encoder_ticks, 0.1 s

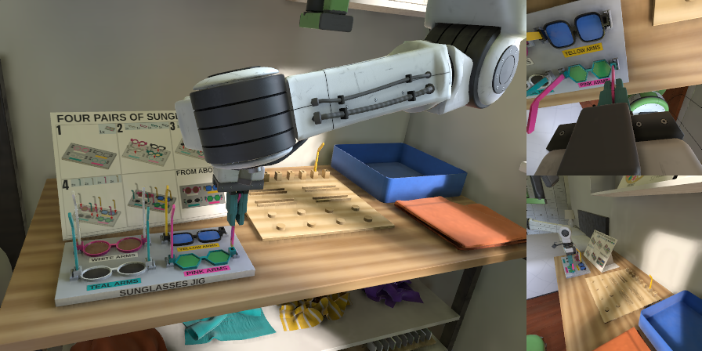R joints -115 82 107 117 -75 -79 -13, 527 290 120, 0 0 -100, 14 -99 0, 8. Torso joints 458. Base. Camera -172 419 508, 90 -23 -37, -21 -97 9
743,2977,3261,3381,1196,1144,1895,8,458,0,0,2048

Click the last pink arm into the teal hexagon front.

746,2974,3266,3375,1196,1141,1897,0,458,0,0,2048
